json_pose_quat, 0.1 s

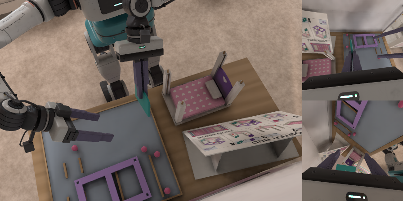R 549 -251 233, 19 68 -71, -89 -18 -41, 98. L 517 -96 284, 58 -23 -78, -8 -97 22, 5. Base. Camera 823 -192 963, -37 15 -92, 41 91 -1
{"right": {"position": [0.549, -0.251, 0.233], "rotation": [0.360, -0.758, 0.529, 0.125], "gripper": 0.098}, "left": {"position": [0.517, -0.096, 0.284], "rotation": [0.119, 0.944, -0.002, 0.308], "gripper": 0.005}, "base": [0.000, 0.000, 0.000]}

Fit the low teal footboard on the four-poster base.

{"right": {"position": [0.575, -0.276, 0.185], "rotation": [0.257, -0.757, 0.592, 0.103], "gripper": 0.058}, "left": {"position": [0.513, -0.044, 0.286], "rotation": [0.067, 0.974, -0.012, 0.217], "gripper": 0.000}}
